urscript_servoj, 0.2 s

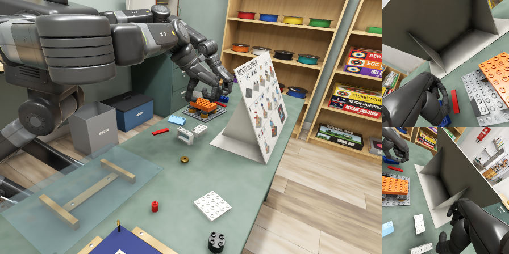R joints 107 42 -95 114 62 -71 67, 532 -101 896, 1 -1 -100, 98 20 0, 24, tips 17 19 106, 16 74 108, 6 43 74, -10 40 66, -22 39 59. L joints 111 44 -119 85 89 -34 19, 637 227 808, 0 -1 -100, -90 44 0, 0, tips 17 -39 106, 20 -51 108, 7 -44 70, -10 -40 62, -21 -39 56. Torso joints 189. Base. Camera 492 -760 1173, 1 87 -49, 100 3 8
servoj([1.8725, 0.7273, -1.6505, 1.9926, 1.0779, -1.2427, 1.1679]) # right
rq_move(190) # right
set_thumb([0.017, 0.019, 0.106]) # right
set_index([0.016, 0.074, 0.108]) # right
set_middle([0.006, 0.043, 0.074]) # right
set_ring([-0.010, 0.040, 0.066]) # right
set_little([-0.022, 0.039, 0.059]) # right
servoj([1.9369, 0.7610, -2.0777, 1.4821, 1.5499, -0.5992, 0.3281]) # left
rq_move(255) # left
set_thumb([0.017, -0.039, 0.106]) # left
set_index([0.020, -0.051, 0.108]) # left
set_middle([0.007, -0.044, 0.070]) # left
set_ring([-0.010, -0.040, 0.062]) # left
set_little([-0.021, -0.039, 0.056]) # left
set_torso([0.189])
set_base([0.000, 0.000, 0.0000])

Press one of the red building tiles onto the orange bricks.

set_thumb([0.016, 0.019, 0.107]) # right
set_index([0.016, 0.075, 0.108]) # right
set_middle([0.006, 0.043, 0.073]) # right
set_ring([-0.010, 0.041, 0.066]) # right
set_little([-0.021, 0.039, 0.058]) # right
servoj([1.9323, 0.7599, -2.0792, 1.4823, 1.5416, -0.5941, 0.3352]) # left
set_thumb([0.018, -0.041, 0.105]) # left
set_index([0.020, -0.048, 0.107]) # left
set_middle([0.007, -0.044, 0.069]) # left
set_ring([-0.010, -0.041, 0.060]) # left
set_little([-0.021, -0.040, 0.056]) # left
